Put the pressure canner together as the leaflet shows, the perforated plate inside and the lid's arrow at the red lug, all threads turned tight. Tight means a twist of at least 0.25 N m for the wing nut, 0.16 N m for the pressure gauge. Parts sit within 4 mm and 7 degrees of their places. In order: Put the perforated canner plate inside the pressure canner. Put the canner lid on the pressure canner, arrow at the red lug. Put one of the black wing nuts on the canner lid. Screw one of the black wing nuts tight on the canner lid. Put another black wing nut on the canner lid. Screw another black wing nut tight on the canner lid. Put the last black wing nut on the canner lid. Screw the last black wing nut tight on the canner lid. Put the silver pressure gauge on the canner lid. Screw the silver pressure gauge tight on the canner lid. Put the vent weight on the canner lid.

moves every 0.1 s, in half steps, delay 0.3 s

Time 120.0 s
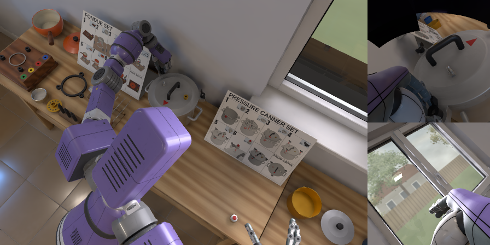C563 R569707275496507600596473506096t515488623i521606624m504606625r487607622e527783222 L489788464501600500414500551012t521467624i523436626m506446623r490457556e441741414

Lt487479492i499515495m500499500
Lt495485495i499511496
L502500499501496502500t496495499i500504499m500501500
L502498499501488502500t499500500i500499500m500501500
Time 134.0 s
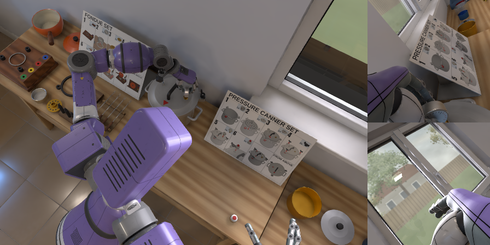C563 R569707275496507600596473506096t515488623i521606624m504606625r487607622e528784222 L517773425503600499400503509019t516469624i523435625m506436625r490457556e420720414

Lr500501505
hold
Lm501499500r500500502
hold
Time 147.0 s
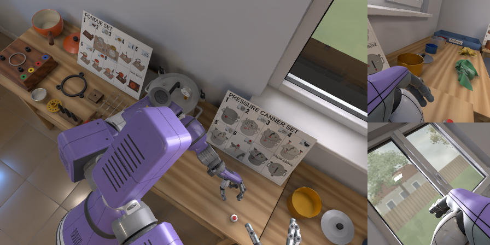C563 R569707275496507600596473506096t515488623i521606624m504606625r487607622e527783222 L568812309502569428400499497044t515483624i523424626m506424625r490460566e489749390

L506528485
L502512496
hold
L501500502
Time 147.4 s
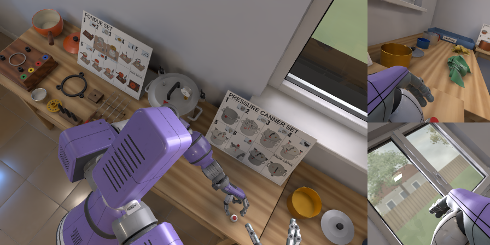C563 R569707275496507600596473506096t515488623i521606624m504606625r487607622e527783222 L570820302502567426400500497044t515483624i523424626m506424625r490460566e494757381

hold
L502508499
L502520493
L501532489
L500536487
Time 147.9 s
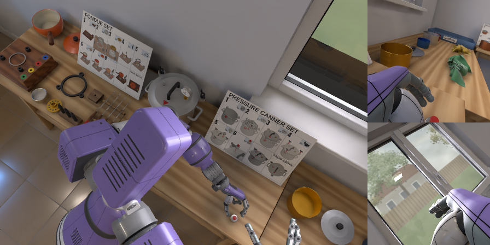C563 R569707275496507600596473506096t515488623i521606624m504606625r487607622e527783222 L570820302502567426400500497044t515483624i523424626m506424625r490460566e494757380

L500536490
L500530490
L501522494500500500500
hold
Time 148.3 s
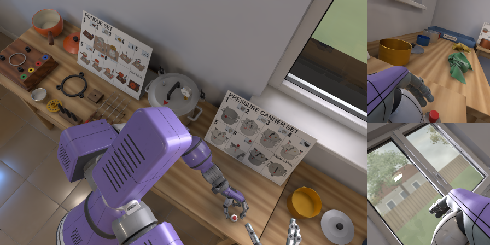C563 R569707275496507600596473506096t515488623i521606624m504606625r487607622e527783222 L570827299502567426400500497044t515483624i523424626m506424625r490460566e494761376

hold
Li500501500
Lt500494501i500507500m500505501
Lt500489501i500506500m500511501
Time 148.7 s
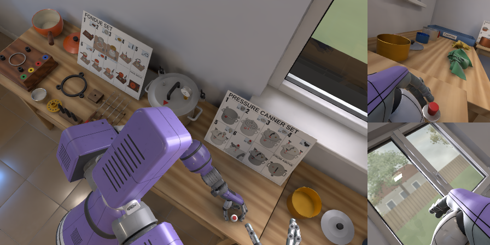C563 R569707275496507600596473506096t515488623i521606624m504606625r487607622e527783222 L571830298502567426400500497044t515483624i523424626m506424625r490460566e495763374

Lt500490500i500506500
Li500506500m500506500
Lt500495498i500503499m499502498
Lt501489497i500504498m499505497r500500498
Lt501484496i499506498m499508497r500500497
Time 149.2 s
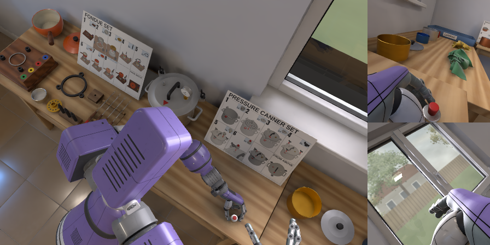C563 R569707275496507600596473506096t515488623i521606624m504606625r487607622e527783222 L571830299502567426400500497029t515475625i524431626m507431626r490460566e495763374

Lt501484495r500500497
L500494500i499507498m499509497r500500497
L500482500t501484496i499508498r500500497
L502464499t501487497i499507499r500500497
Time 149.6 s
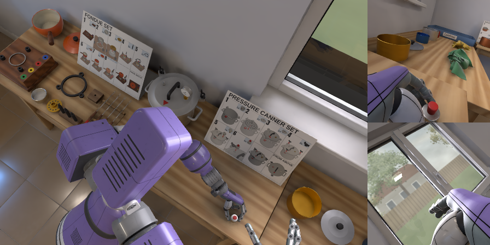C563 R569707275496507600596473506096t515488623i521606624m504606625r487607622e527784222 L571830298502567426400500497026t515473624i524433625m507431625r490460564e495763374

L502448499t501490498i500505499m500507498r500500497
L500448500r500499497
L500456500t501487497
L499474498t501485496i499506499m500507498r500499498
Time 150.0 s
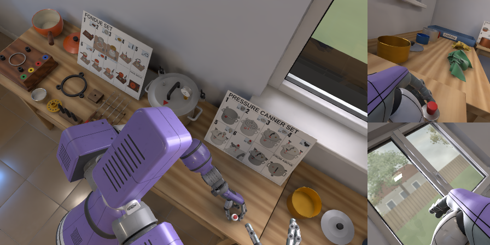C563 R569707275496507600596473506096t515488623i521606624m504606625r487607622e528783222 L571825298502567426400500497025t515473624i523433625m506432625r490460560e494761377

L500488500t501483495i499507498m500508497r500499499
Lr500499499
Lm500509497r500499499
hold
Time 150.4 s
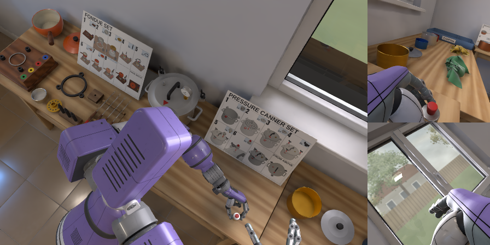C563 R569707275496507600596473506096t515488623i521606624m504606625r487607622e527783222 L570818298502567426400500497025t515473624i524433625m506432625r490459557e493759380

L498488501
L498468504
L496438508500498500500
L492410515e491456539
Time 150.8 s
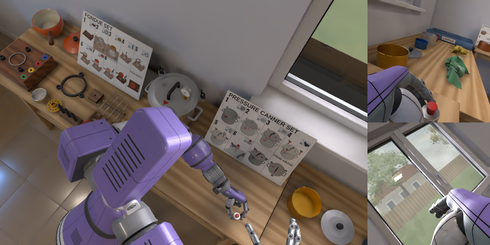C563 R569707275496507600596473506096t515488623i521606624m504606625r487607622e527784222 L570817298502567426400500497025t515473624i524434625m506432625r490457556e493758380

L485388528500496500500e484442552
L478380542501492502500e475434560
L466380557504490502500e460432567
L458386571504488502500e447430568
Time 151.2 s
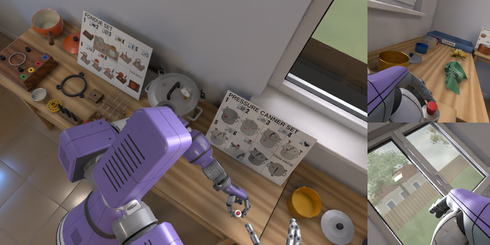C563 R569706275496507600596473506096t515488623i521606624m504606625r487607622e527783222 L569803301503567426400500496025t515473624i524434625m506432625r490457556e491751388

L450396583503484500500e431430567
L445408593501482502500
L442420600503482503500
L440428607504482502500
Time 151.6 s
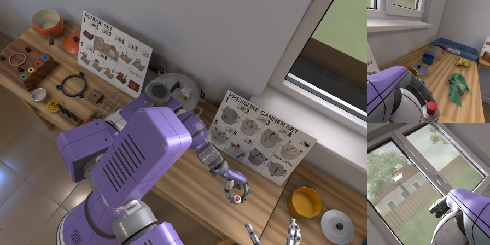C563 R569707275496507600596473506096t515488623i521606624m504606625r487607622e527783222 L562779314509569428401500487025t515473624i524434625m506432625r490457556e480737402

L436436611504480502500e384448545
L434448612503480503500e378456534
L432454619501478502500e370464522
L432462619501478502500e368478511
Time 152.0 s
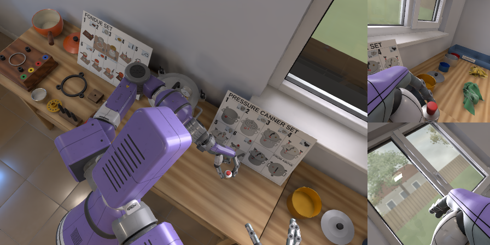C563 R569707275496507600596473506096t515488623i521606624m504606625r487607622e527784223 L551763334519571432403500474025t515473624i524434625m506432625r490457556e459726413

L432466622501476502500e365486500
L430472623501476502500e370494488
L430482623501478502500
L430486623500478500500
